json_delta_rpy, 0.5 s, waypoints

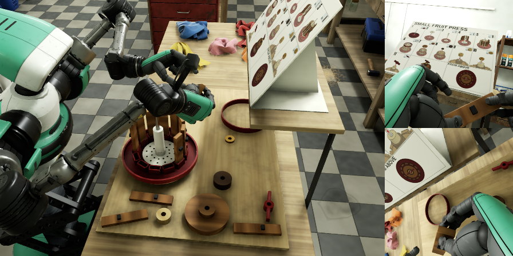R 598 -56 342, -6 96 -27, 79 -12 -60, 7, tips 14 34 124, 24 55 126, 6 57 125, -10 40 58, -21 40 52. L 557 17 334, 80 -47 -36, -59 -56 -58, 23, tips 15 -21 124, 16 -74 126, 7 -45 65, -10 -42 57, -22 -41 52. Base. Camera 652 -749 826, -8 75 -66, 99 10 -1

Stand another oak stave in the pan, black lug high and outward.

{"right": {"position": {"x": -66.4, "y": -43.9, "z": -25.0}, "rotation": {"roll": -15.3, "pitch": -11.5, "yaw": 17.6}, "grip": 0.00, "thumb": {"thumb_x": 3.1, "thumb_y": 16.0, "thumb_z": -5.0}, "index": {"index_x": -2.2, "index_y": -9.1, "index_z": -3.3}, "middle": {"middle_x": -0.4, "middle_y": -6.2, "middle_z": -2.9}, "ring": {"ring_x": 0.0, "ring_y": 0.9, "ring_z": -1.4}, "little": {"little_x": -0.2, "little_y": 1.6, "little_z": -1.4}}, "left": {"position": {"x": -12.3, "y": 64.0, "z": 71.7}, "rotation": {"roll": 7.2, "pitch": 11.6, "yaw": -22.7}, "grip": 0.29, "thumb": {"thumb_x": 0.0, "thumb_y": 3.9, "thumb_z": 0.0}, "index": {"index_x": 0.1, "index_y": -2.7, "index_z": 0.0}, "middle": {"middle_x": -0.2, "middle_y": 1.3, "middle_z": 9.1}, "ring": {"ring_x": 0.0, "ring_y": 1.5, "ring_z": 8.5}, "little": {"little_x": 0.6, "little_y": 1.3, "little_z": 7.3}}, "base": {"forward": 0.0, "left": -0.1, "turn_left": 0.0}}
